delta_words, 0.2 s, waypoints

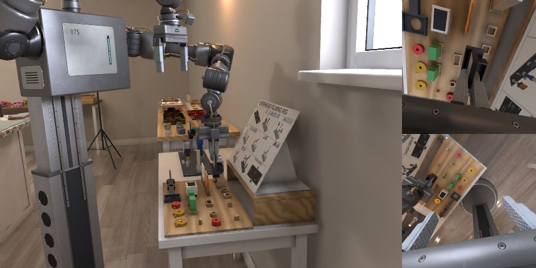R -87 4 1047, 0 100 0, -54 0 -84, 110. L 34 338 1213, 1 100 -1, 99 -1 12, 6. Base. Camera 512, -1 20 98, 100 4 0

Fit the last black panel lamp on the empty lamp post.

R away 1 tipaway 0 L left 13 up 15 away 61 tipaway 0 close 6 B500500500
